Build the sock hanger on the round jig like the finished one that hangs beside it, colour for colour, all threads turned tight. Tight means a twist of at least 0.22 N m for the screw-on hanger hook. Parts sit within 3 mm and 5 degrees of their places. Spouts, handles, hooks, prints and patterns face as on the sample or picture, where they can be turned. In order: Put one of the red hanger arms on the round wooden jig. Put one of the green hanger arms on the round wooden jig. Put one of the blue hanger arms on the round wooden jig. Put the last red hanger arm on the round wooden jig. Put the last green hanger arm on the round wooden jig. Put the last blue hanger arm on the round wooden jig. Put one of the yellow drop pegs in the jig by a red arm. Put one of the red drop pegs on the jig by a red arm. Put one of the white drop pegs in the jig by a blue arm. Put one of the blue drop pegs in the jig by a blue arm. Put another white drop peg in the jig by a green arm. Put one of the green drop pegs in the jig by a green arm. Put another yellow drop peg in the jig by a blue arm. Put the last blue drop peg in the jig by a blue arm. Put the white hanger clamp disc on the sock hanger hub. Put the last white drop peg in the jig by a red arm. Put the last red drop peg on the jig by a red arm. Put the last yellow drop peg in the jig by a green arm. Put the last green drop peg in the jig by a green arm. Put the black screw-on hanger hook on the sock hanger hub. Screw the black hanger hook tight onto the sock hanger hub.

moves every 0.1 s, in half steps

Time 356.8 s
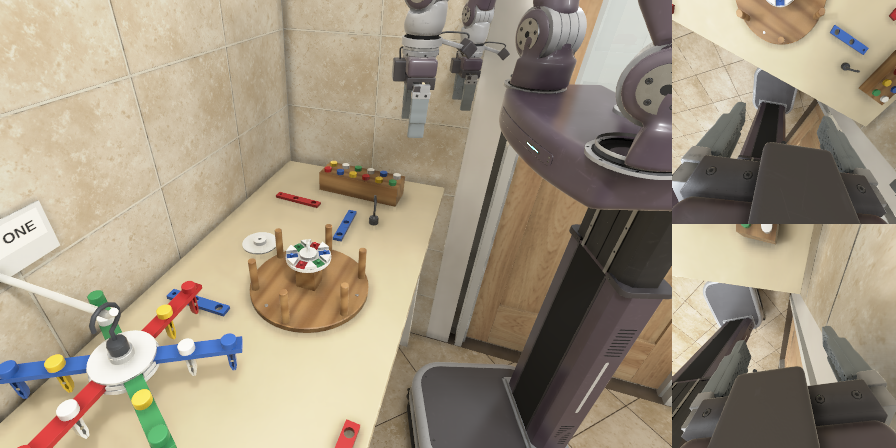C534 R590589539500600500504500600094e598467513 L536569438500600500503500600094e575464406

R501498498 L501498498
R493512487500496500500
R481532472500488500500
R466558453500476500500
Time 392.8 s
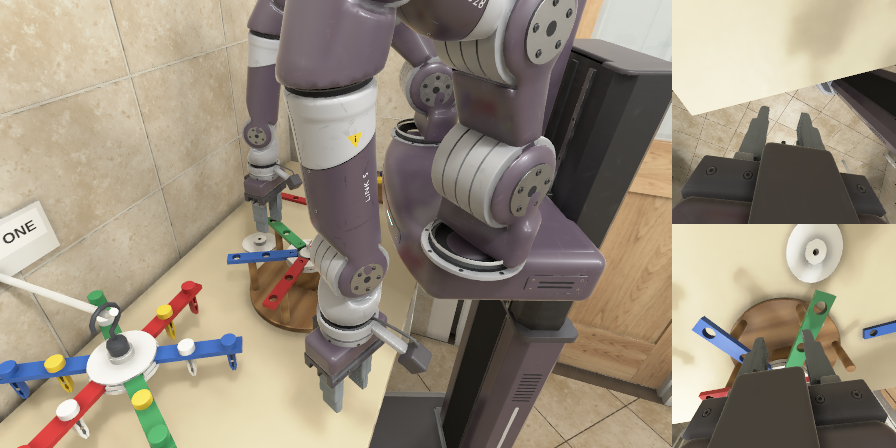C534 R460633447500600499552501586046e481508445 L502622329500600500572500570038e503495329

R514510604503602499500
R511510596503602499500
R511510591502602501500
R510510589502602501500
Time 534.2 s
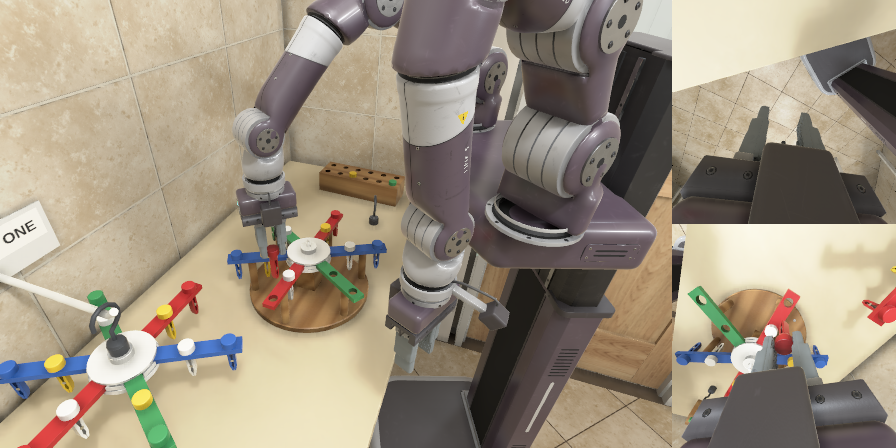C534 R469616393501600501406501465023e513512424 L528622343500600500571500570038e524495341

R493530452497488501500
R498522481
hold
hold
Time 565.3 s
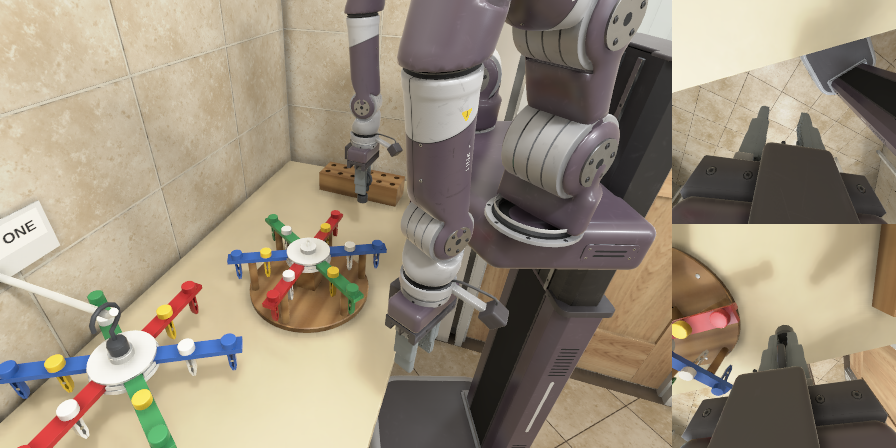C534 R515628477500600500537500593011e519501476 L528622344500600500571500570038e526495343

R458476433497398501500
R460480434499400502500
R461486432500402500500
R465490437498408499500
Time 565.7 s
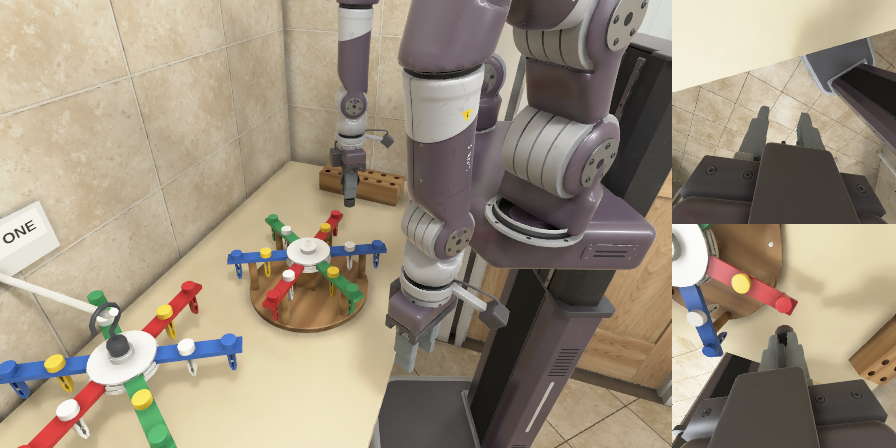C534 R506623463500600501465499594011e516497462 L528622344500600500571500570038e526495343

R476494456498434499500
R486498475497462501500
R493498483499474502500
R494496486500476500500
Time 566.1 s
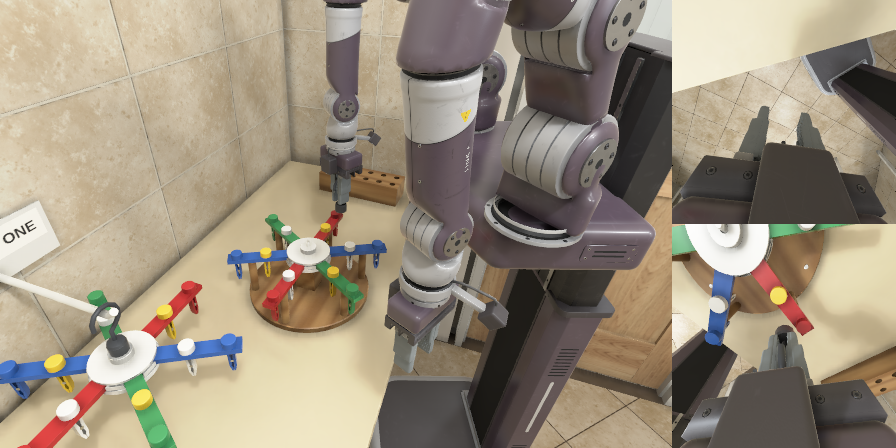C534 R501622455500600500434500575011e512496456 L528622344500600500571500570038e526495342

R493496483498478499500
R491496482498478499500
R489496483497476501500
R490496484497476501500
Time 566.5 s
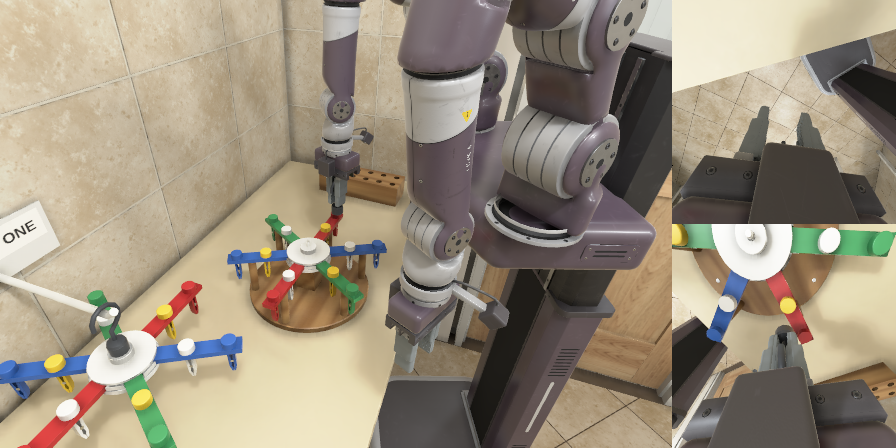C534 R499622451500600501422500563011e511496453 L528622343500600500571500570038e526495342

R483494468498460499500
R466488444498430499500
R451484421499410502500
R444484408499406502500
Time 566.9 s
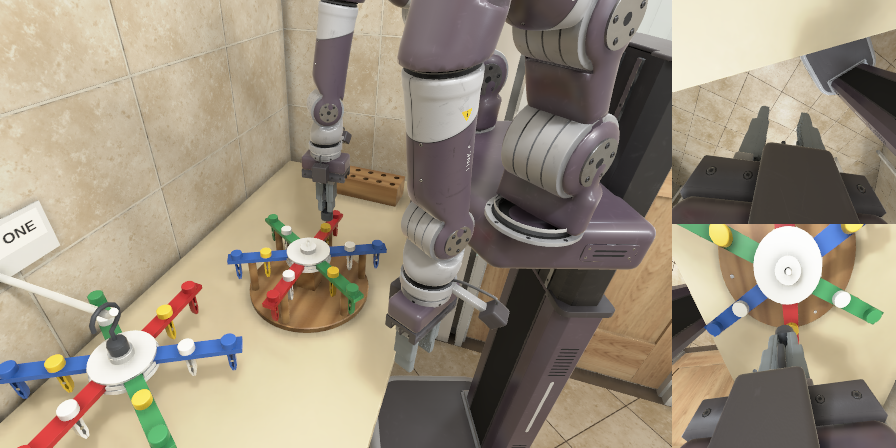C534 R492620440500600500402500521011e512496445 L528622344500600500571500570038e526495342

R448492417498422499500
R465506441498448499500
R481510468497472501500
R492506489
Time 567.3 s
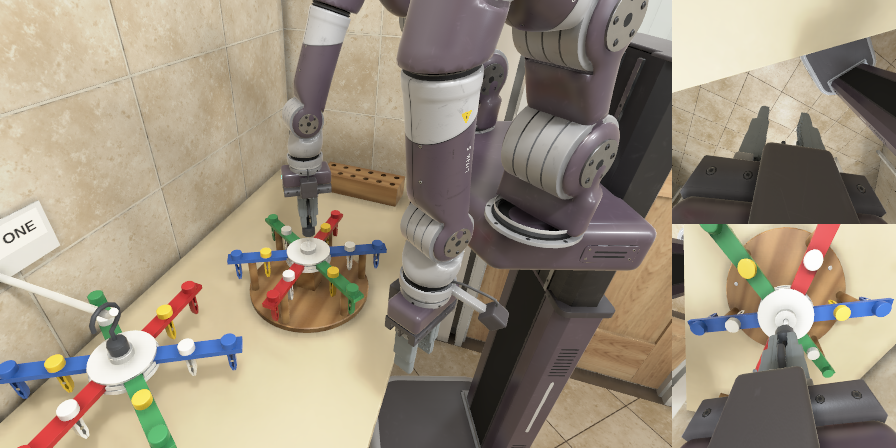C534 R484620427501600500402501479011e511500438 L528622343500600500571500570038e526495342

R500500500499498502500
hold
hold
R502500501
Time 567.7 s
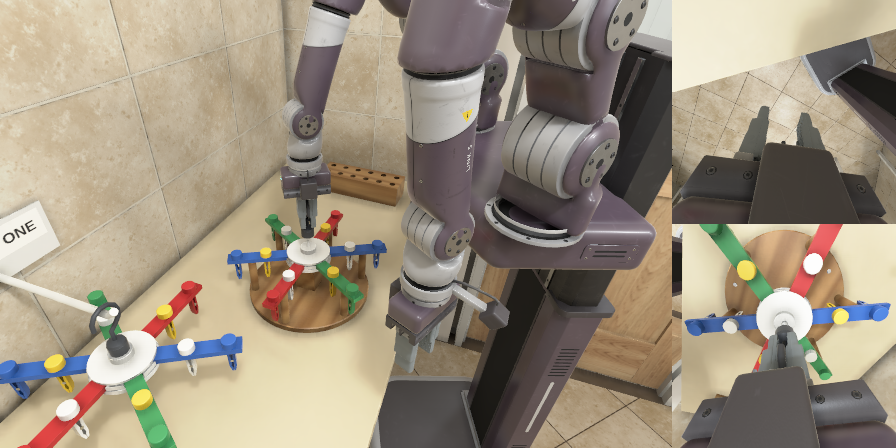C534 R483620426500600500402500478011e511500437 L528622343500600500571500570038e526495342

R501504498500502500500
R503508499
R503510499
R502510501
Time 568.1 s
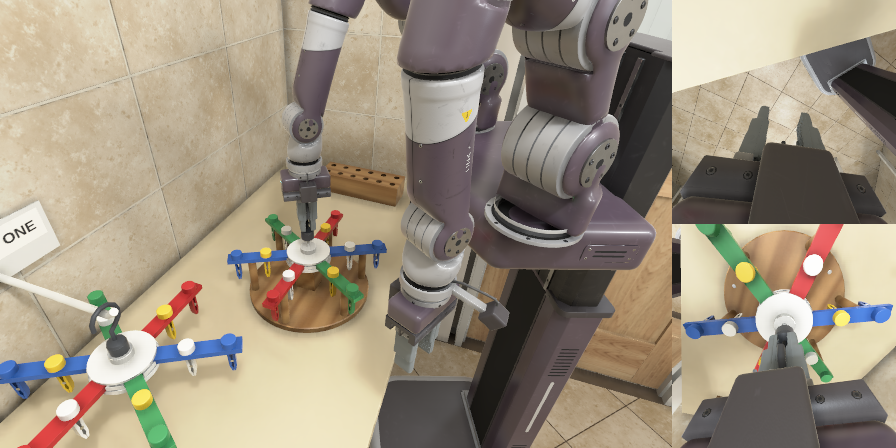C534 R483622426500600500402500479011e510501437 L528622343500600500571500570038e526495342

R504510502
R504510502
R502510501
R501508503
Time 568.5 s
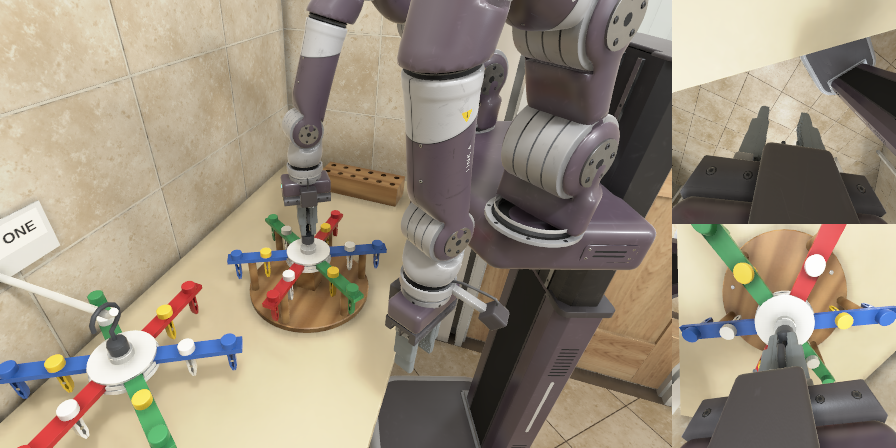C534 R483625426500600500402500479011e509503436 L528622343500600500571500570038e526495342

R501508503
R504508502
R504504502
hold
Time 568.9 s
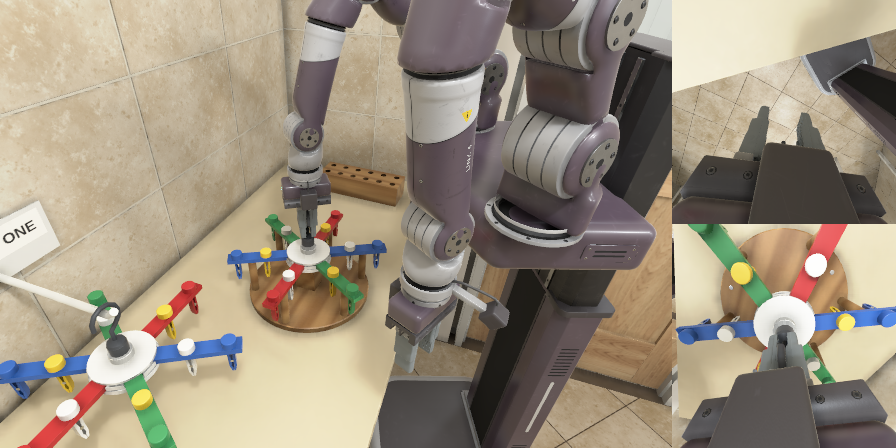C534 R483626426500600500402500479011e508504436 L528622343500600500571500570038e526495342

hold
R502500501500548500500
R499498502500596500500
R499498502500616500500
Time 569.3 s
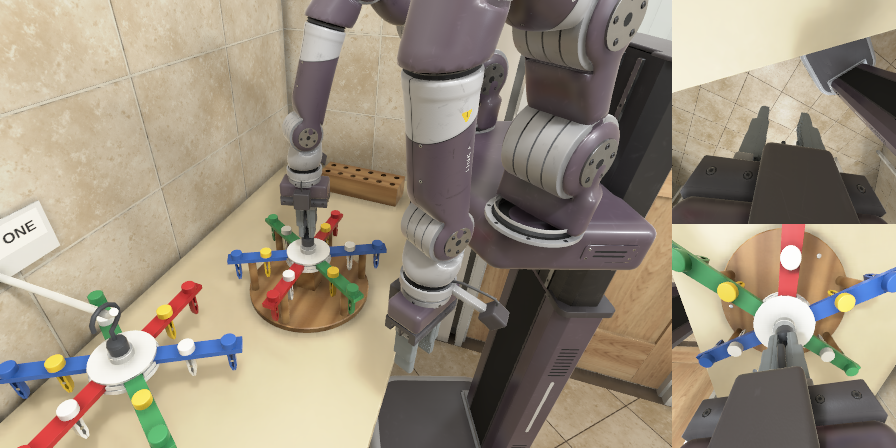C534 R483626426500600500401500513011e508504436 L528622343500600500571500570038e526495342

R499498502500616500500
R501498503500616500500
R501498503500618500500
R501498503500618500500
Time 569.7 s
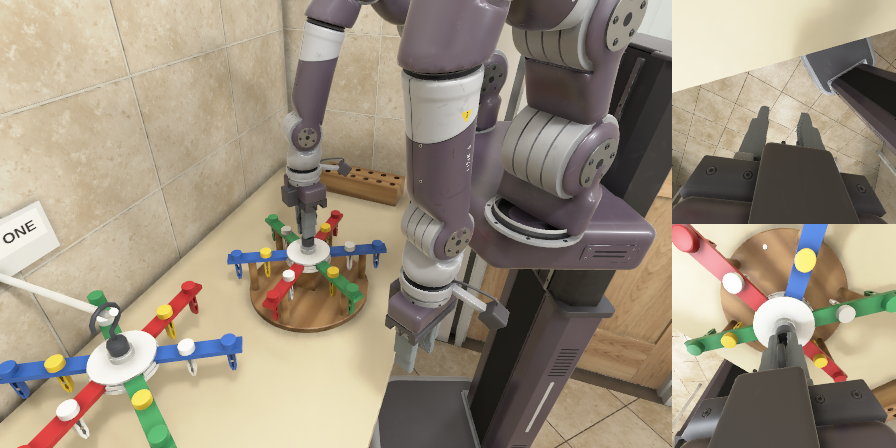C534 R483626426500600499455501589011e508504436 L528622343500600500571500570038e526495342

R501498503500616500500
R503498504501616498500
R503498504501616498500
R503498504503618499500
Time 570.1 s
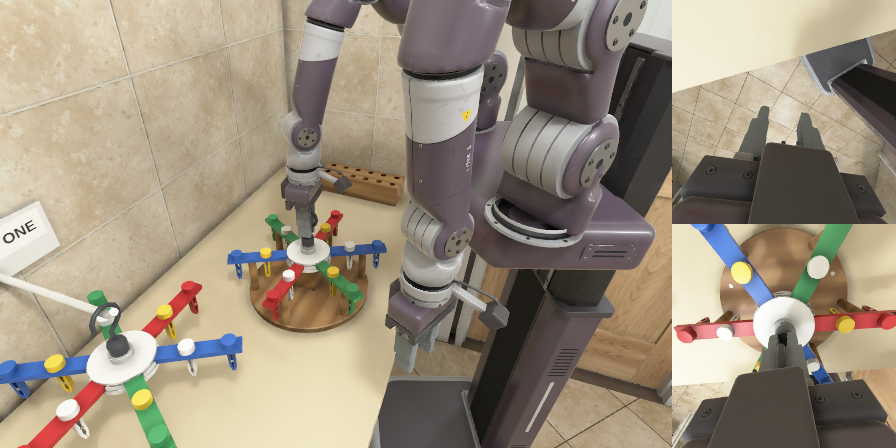C534 R483626427500600500538500592011e508504437 L528622343500600500571500570038e526495342

R504498502502618501500
R504498502500618500500
R504498502500616500500
R504498502500616500500
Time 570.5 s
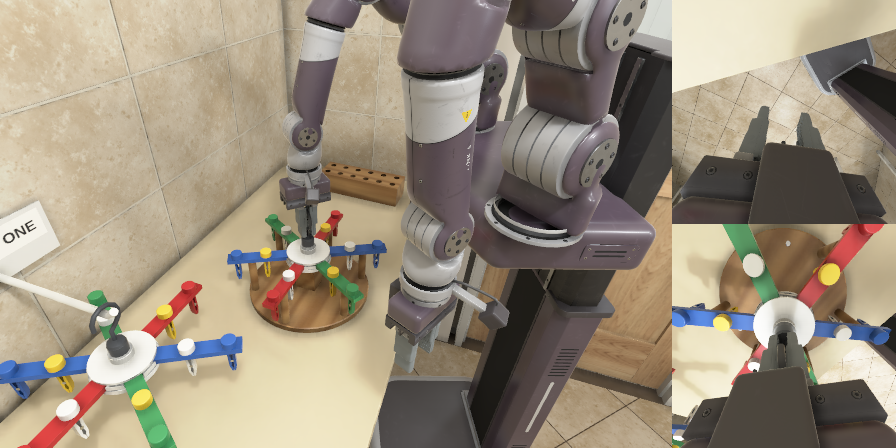C534 R483626427500600500595500531011e508504437 L528622344500600500571500570038e526495342

R504498502500616500500
R504498502500618500500
R504498500502616501500
R504498500502602501500
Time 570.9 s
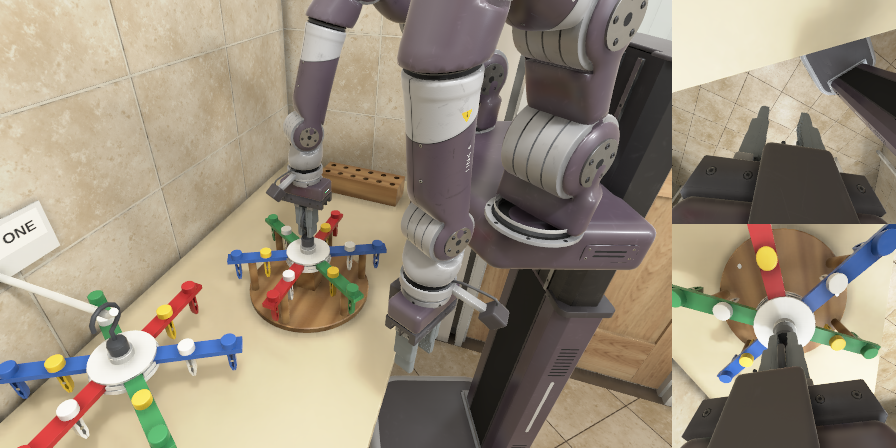C534 R483626427500600500586500449011e508504437 L528622343500600500571500570038e526495342

R504498502500584500500
R504498502500562500500
R504498502500542500540
R502498501500522500540
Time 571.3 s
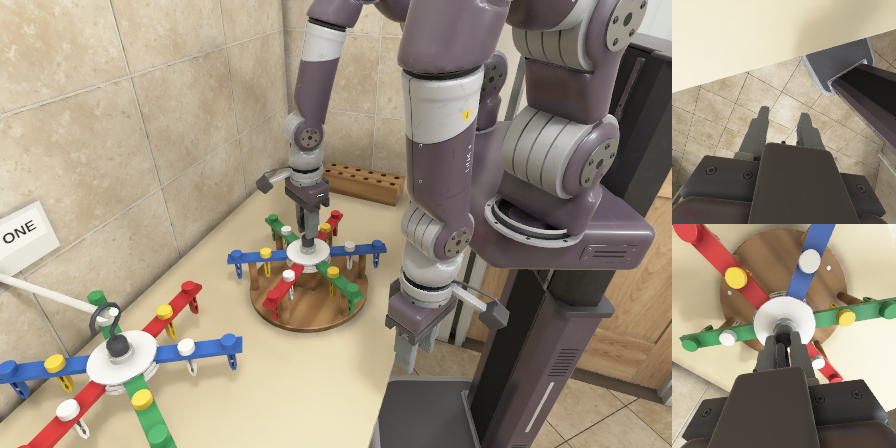C534 R484626427500600500558500419034e509504437 L528622343500600500571500570038e526495342

R502498501500508500540
R502500501500500500511
hold
hold
hold
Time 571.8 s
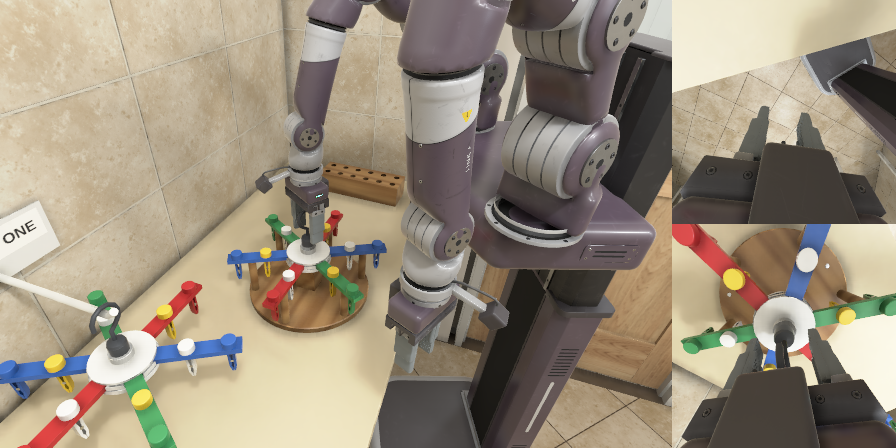C534 R484626427500600500557500418060e508504437 L528622343500600500571500570038e526495342

R504498502500450500500
R504498502500400500500
R502498501500380500500
R499498502500380500500
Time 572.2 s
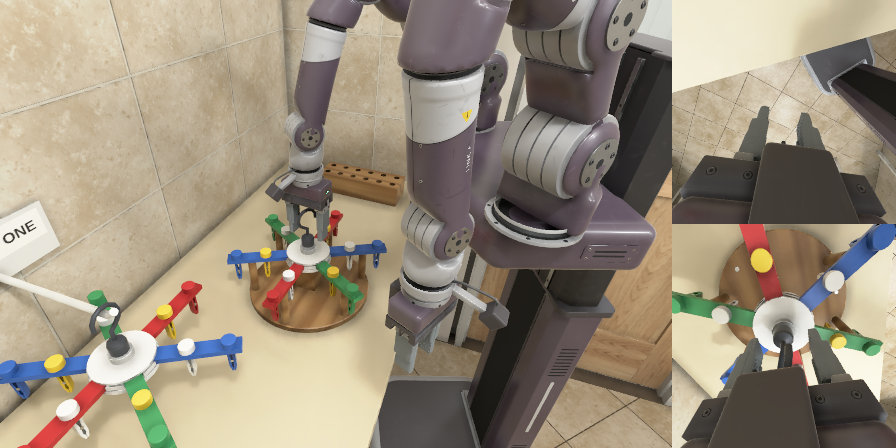C534 R484626427500600500593500463060e509504436 L528622343500600500571500570038e526495342

R501498503498378499500
R502498501498378499500
R502498501500380500500
R502498501500378500500
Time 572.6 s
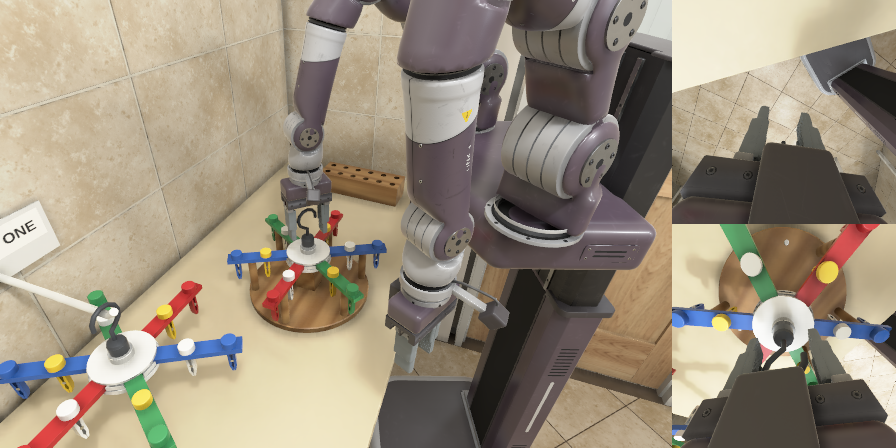C534 R483626427500600500587500549060e509504437 L528622343500600500571500570038e526495342

R502498501498378499500
R502498501498378499500
R502500501498380499500
R502500501500378500500
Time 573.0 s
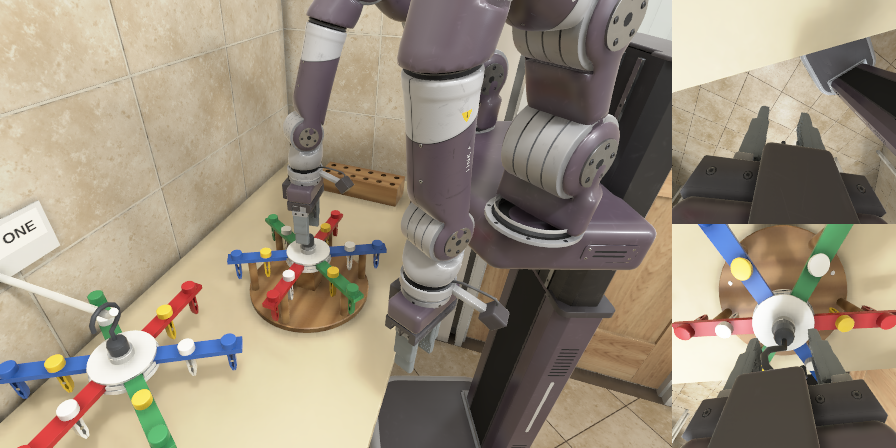C534 R483626426500600500526500596060e509504437 L528622343500600500571500570038e526495342

R503498504500378500500
R503498504500378500500
R502498501498380499500
R502498501498380499500
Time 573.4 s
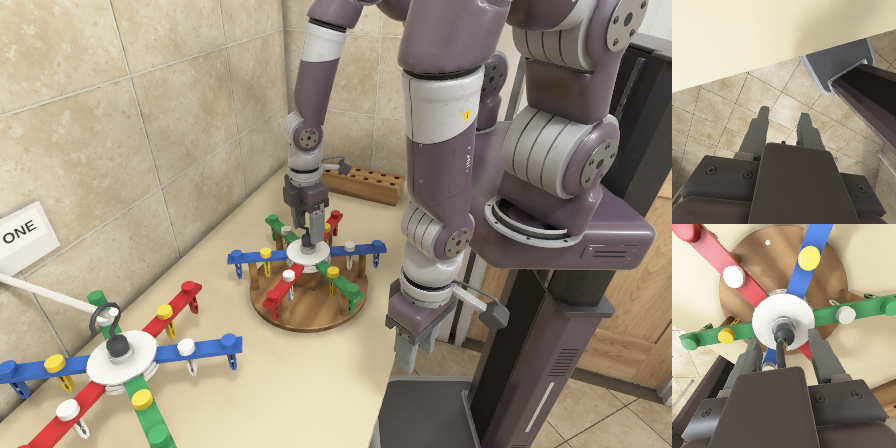C534 R483626426501600500432500574060e509505437 L528622343500600500571500570038e526495342

R502498501500378500500
R502500501499378502500
R502498501499378502500
R501498503500378500500
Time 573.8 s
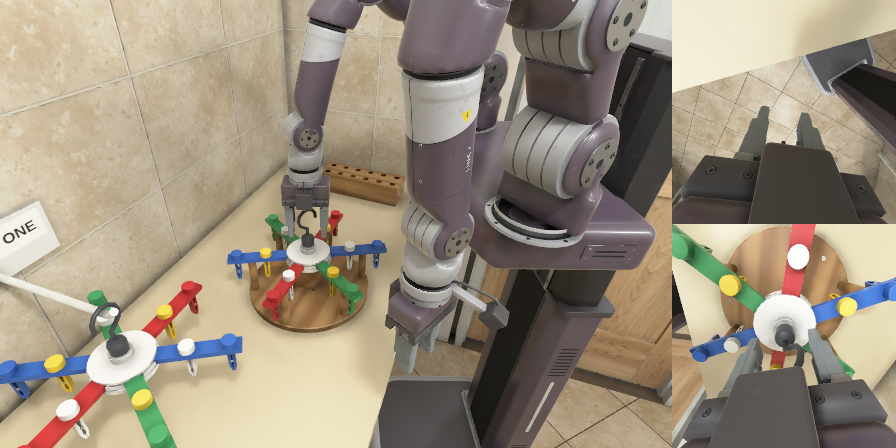C534 R483626426500600500400500493060e509505437 L528622343500600500571500570038e526495342

R501498503500380500500
R502500501498380499500
R502498501498378499500
R502498501500378500500
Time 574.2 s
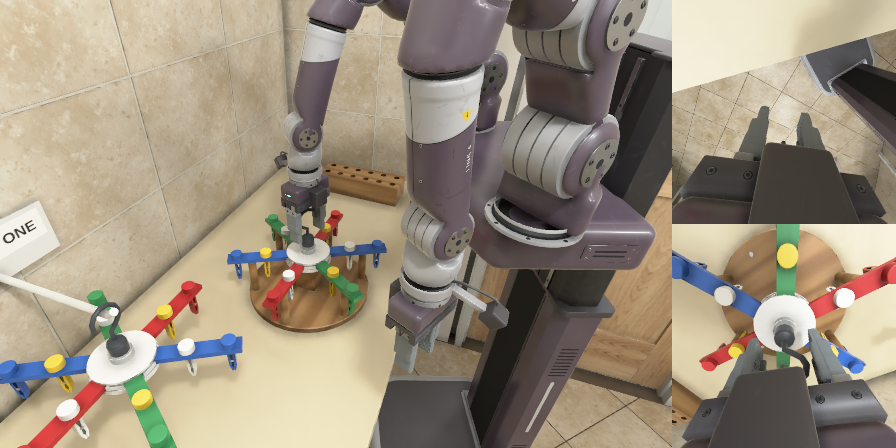C534 R483626426501600500444500417060e509505437 L528622343500600500571500570038e526495342

R502498501499378502500
R502498501500388500460
R503498504500430500460
R503500504500474500462
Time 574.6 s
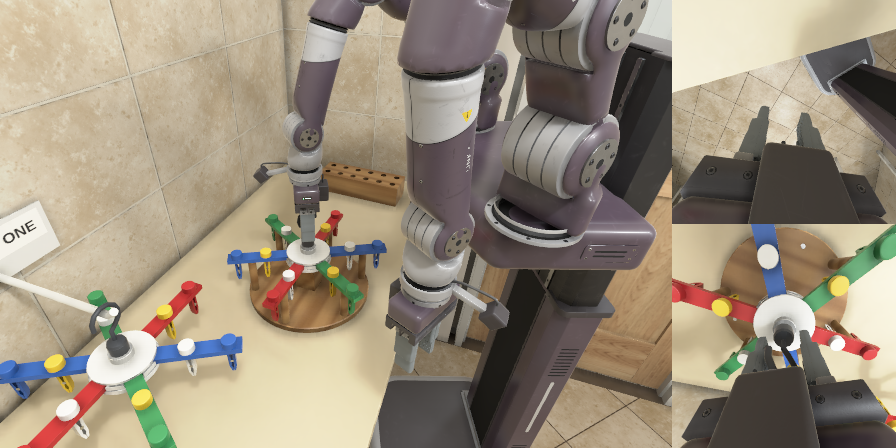C534 R483626426500600501515501401025e509505437 L528622343500600500571500570038e526495342

hold
hold
R502498501
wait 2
R502498501500546500500
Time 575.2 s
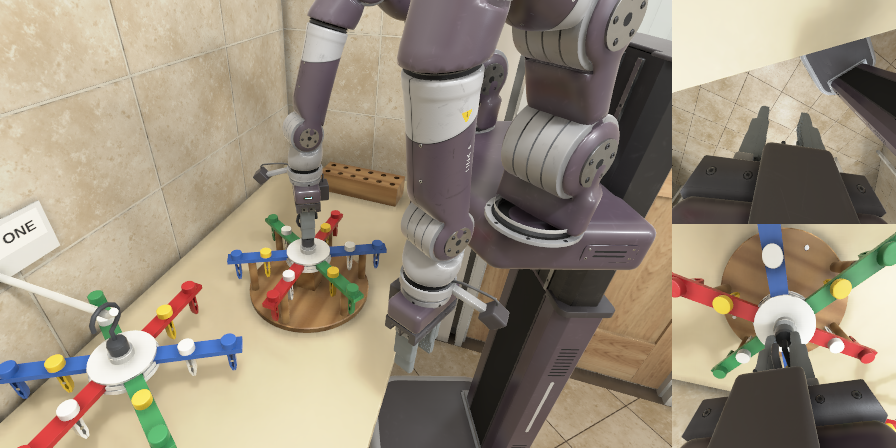C534 R483626427500600501517501401018e509505437 L528622343500600500571500570038e526495342

R502498501500592500500
R502498501500612500500
R502498501499612502500
R502498501502612501500
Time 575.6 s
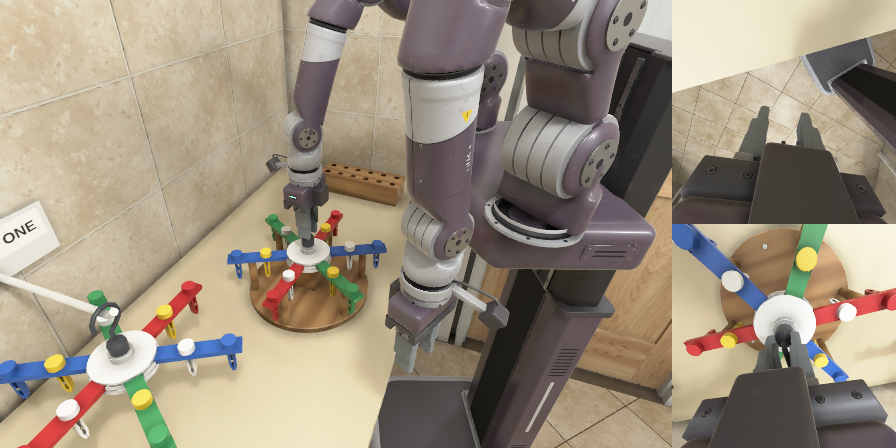C534 R483626426500600500446500416018e509505437 L528622343500600500571500570038e526495342

R502498501502612501500
R502498501500612500500
R502498501500612500500
R502498501500612500500
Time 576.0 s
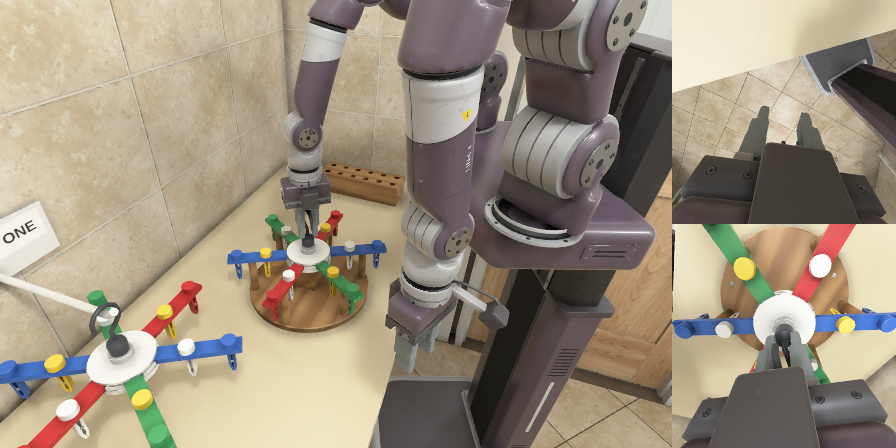C534 R483626426501600500401501483018e509505437 L528622343500600500571500570038e526495342

R502498501502614501500
R502498501502614501500
R502498501500612500500
R502500501500612500500
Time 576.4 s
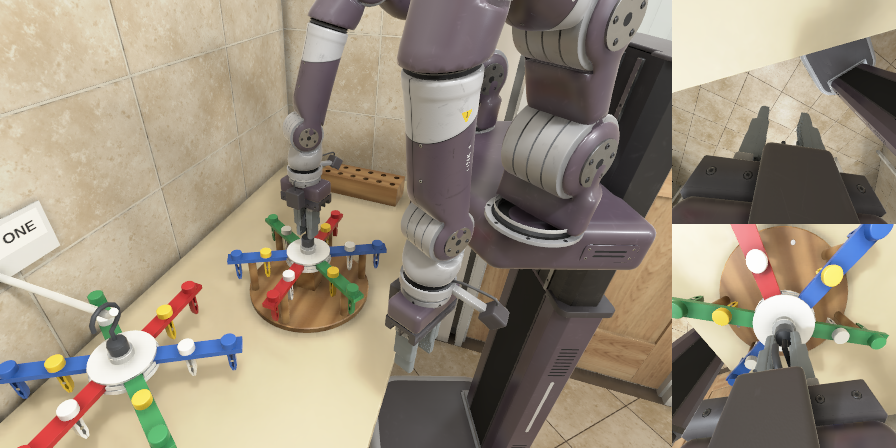C534 R483626426500600500421500562018e510505437 L528622343500600500571500570038e526495342

R502500501500612500500
R502500501500612500500
R502498501500612500500
R504498502500612500500
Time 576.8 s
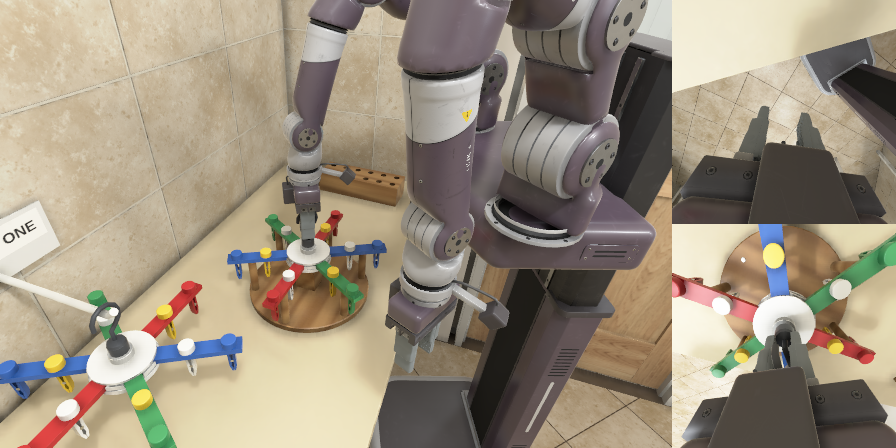C534 R483626426500600500482500598018e510505437 L528622343500600500571500570038e526495342

R502498501502612501500
R502498501502614501500
R502498501500614500500
R502500501500612500500
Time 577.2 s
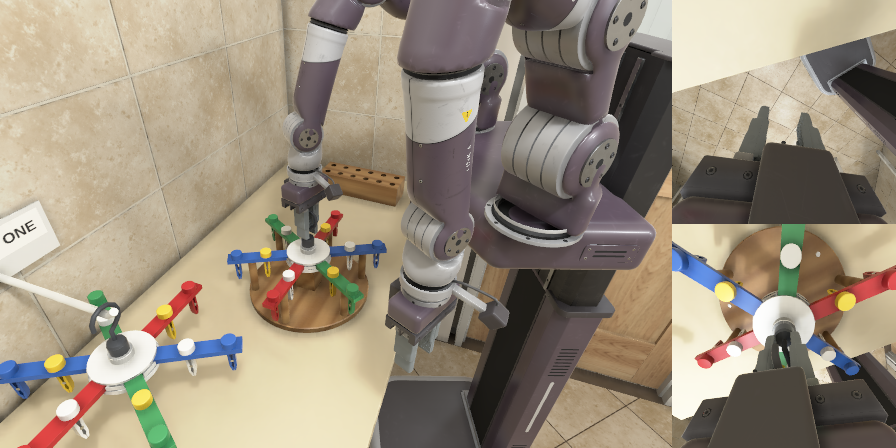C534 R483626426500600500561500579018e510505437 L528622343500600500571500570038e526495342

R502500501500612500500
R502498501502612501500
R502498501502612501500
R502498501501612503500
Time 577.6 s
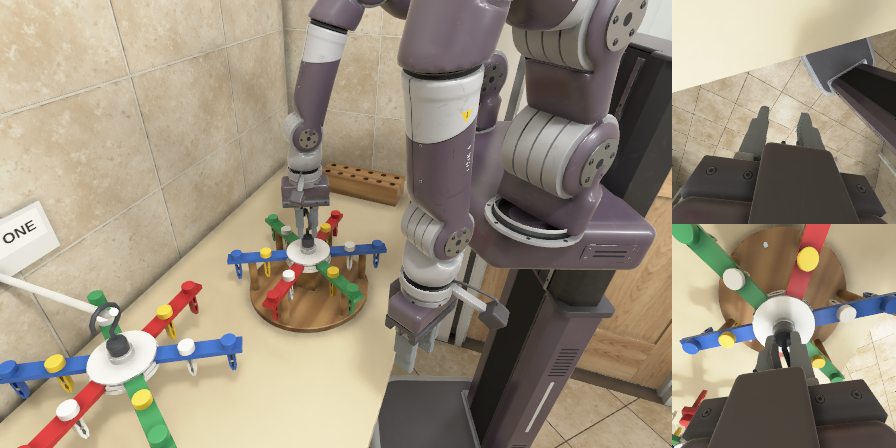C534 R483627426500600500600500498018e510505437 L528622343500600500571500570038e526495342

R502498501499610502500
R504498502500600500500
R502498501500584500500
R502498501502562501500
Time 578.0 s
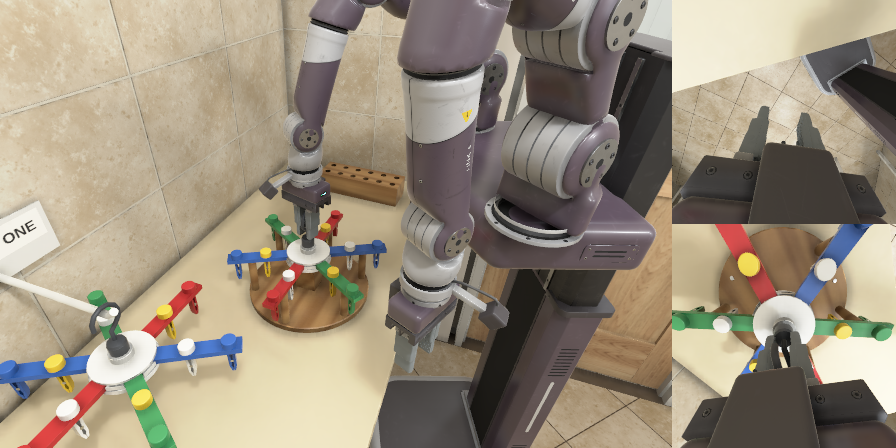C534 R483627426500600500573500432018e510505437 L528622343500600500571500570038e526495342

R502498501502542501540
R502498501500522500540
R504500502500506500522
R503500504
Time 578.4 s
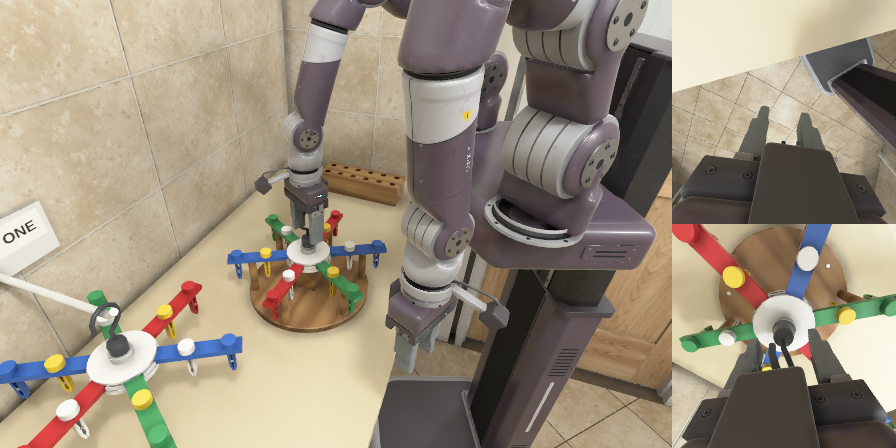C534 R483627426500600500559500419061e510505437 L528622343500600500571500570038e526495342

hold
hold
R502498501
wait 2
R502498501500450500500
R502498501498400499500e494496499 Le502500501
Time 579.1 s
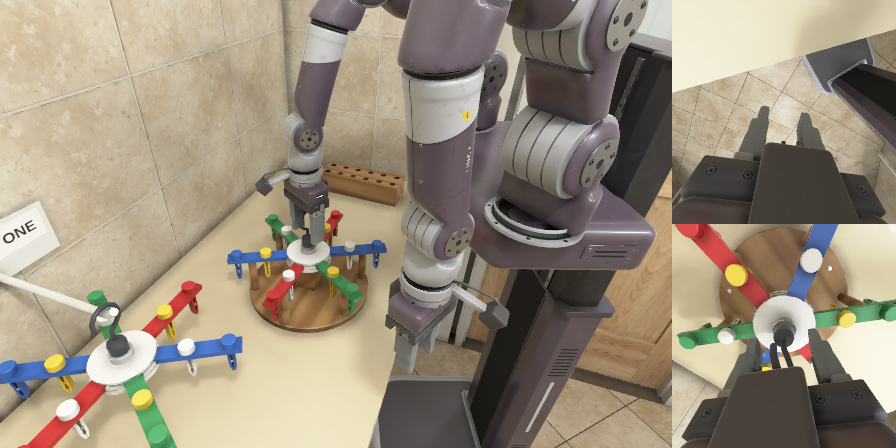C534 R483627426500600501569501428061e510505437 L528622343500600500571500570038e526495342

R502498501498380499500
R503500504498380499500
R501500503500378500500
R502498501499378502500
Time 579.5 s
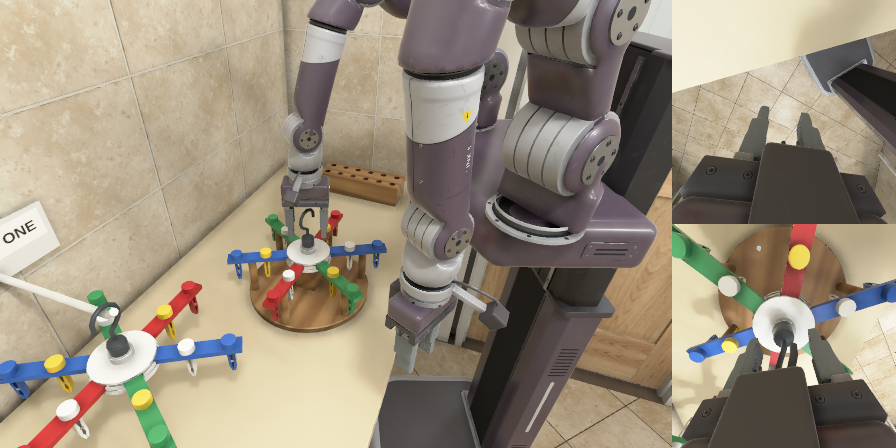C534 R483627426500600500600500497061e509505437 L528622343500600500571500570038e527495343

R502498501498380499500
R504498502498378499500
R502498501498378499500
R501498503500378500500
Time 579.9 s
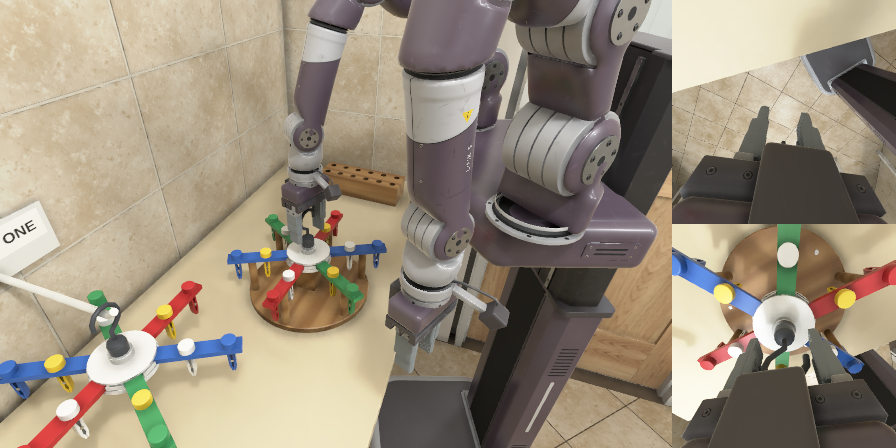C534 R483627426500600500555500583061e509505437 L528622343500600500571500570038e527495343

R503498504500380500500
R504500502500380500500
R502500501500378500500
R502498501500378500500
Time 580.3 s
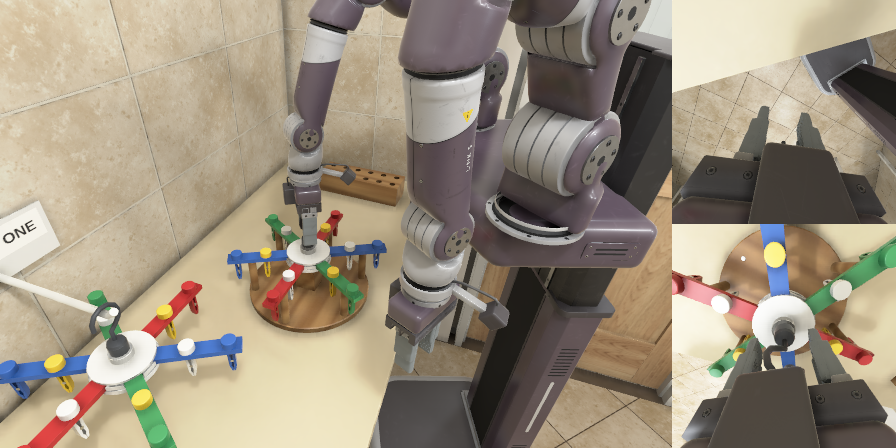C534 R483627426500600500469500595061e509505437 L528622343500600500571500570038e527495343

R502498501498378499500
R502498501498378499500
R501498503500380500500
R501498503500380500500
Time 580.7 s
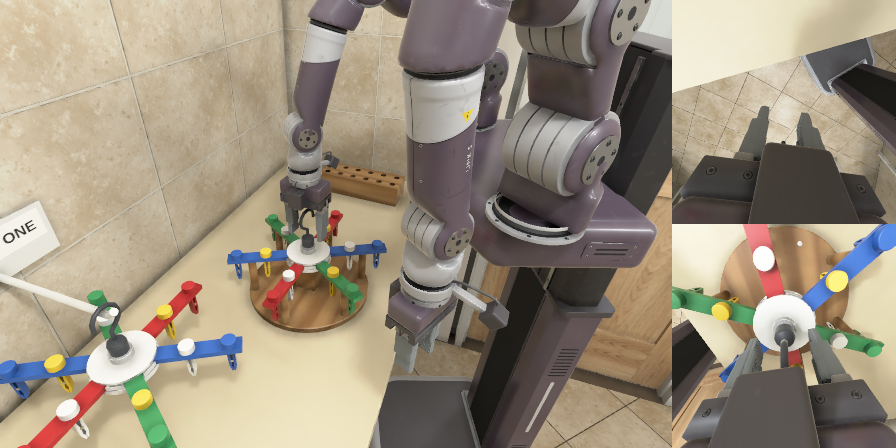C534 R483627426500600500406500535061e510505437 L528622343500600500571500570038e527495343

R502498501500378500500
R504498502500378500500
R504498502497380501500
R502500501498378499500
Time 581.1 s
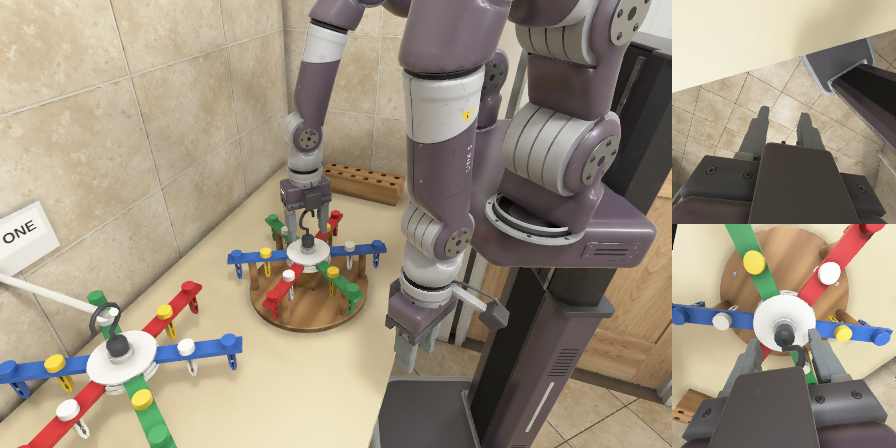C534 R483626426500600500414500449061e510505437 L528622343500600500571500570038e527495343

R501500503500378500500
R501498503500378500500
R502498501497380501500
R502498501497388501460
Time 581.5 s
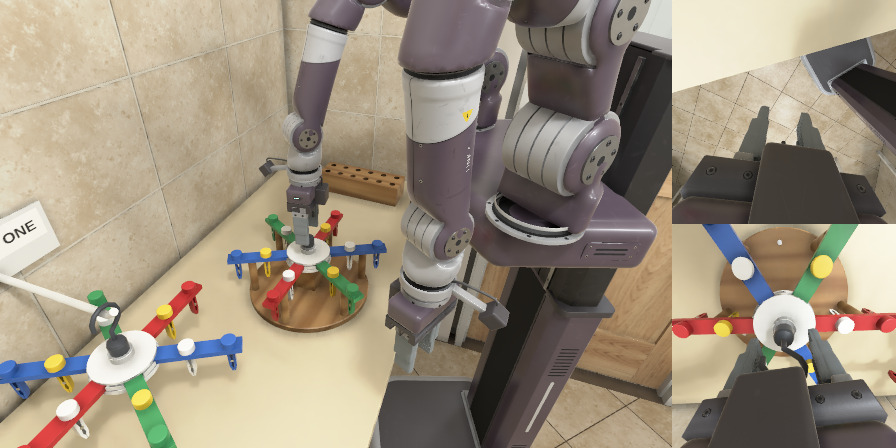C534 R483627426500600500487500401061e510505437 L528622343500600500571500570038e527495343

R504498502500428500460
R504498502500472500476
hold
hold
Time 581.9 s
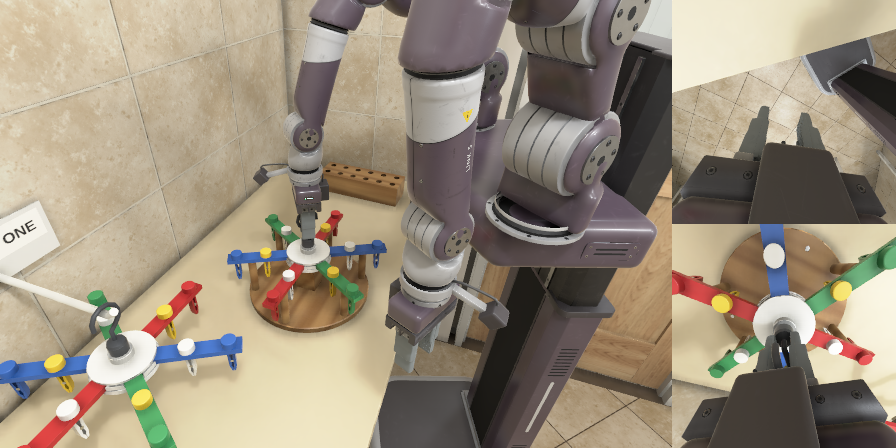C534 R483626426500600500520500402017e510505437 L528622343500600500571500570038e527495343

hold
R502500501500548500500
R502500501502594501500
R502500501502612501500
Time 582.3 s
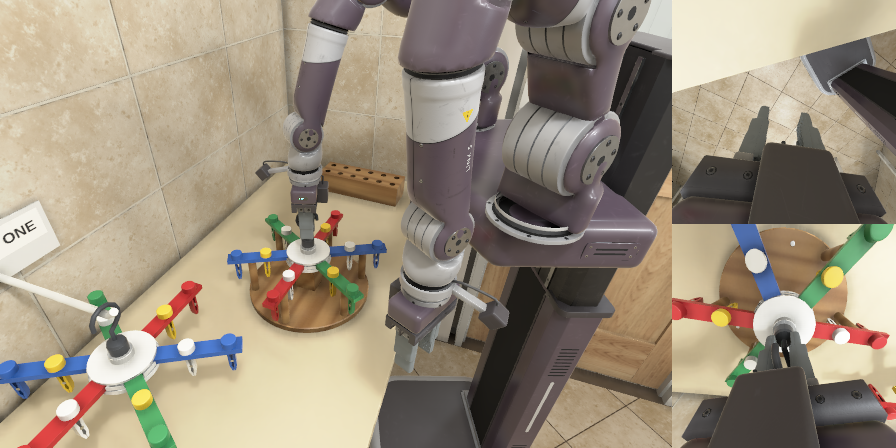C534 R483627426500600500486500401018e510505437 L528622344500600500571500570038e527495343

R502498501500612500500
R502498501500614500500
R502498501502614501500
R502498501502612501500
